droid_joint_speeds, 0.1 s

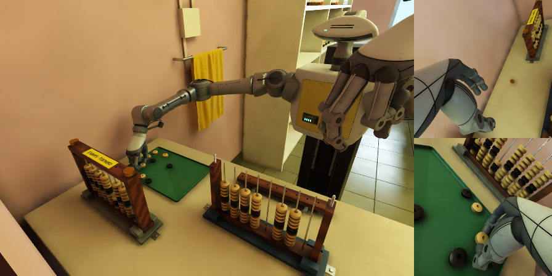R joints 46 74 -44 79 96 -54 -20, 701 -525 11, 0 0 -100, 87 49 0, 10, tips 17 32 122, 18 70 123, 7 47 76, -11 44 68. L joints 97 58 -46 84 91 -91 21, 703 209 433, 0 0 -100, -87 50 0, 54, tips 13 -16 134, 26 -86 135, 6 -86 135, -11 -44 71. Torso joints 590. Base. Camera 1015 250 577, -59 -64 -49, -71 70 -6

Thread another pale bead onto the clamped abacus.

[0.10, 0.15, -0.02, 0.49, -0.20, -0.04, 0.58, 1.00, 0.000, 0.000, 0.000, 0.000, 0.000, 0.000, 0.000, 0.000, -0.018, 0.000, 0.000, 0.000, 0.00, 0.00, 0.00, 0.00, 0.00, 0.00, 0.00, 0.48, 0.000, 0.000, 0.000, 0.000, 0.000, 0.000, 0.000, 0.000, 0.000, 0.000, 0.000, 0.000, 0.000, 0.000, 0.000, 0.00]
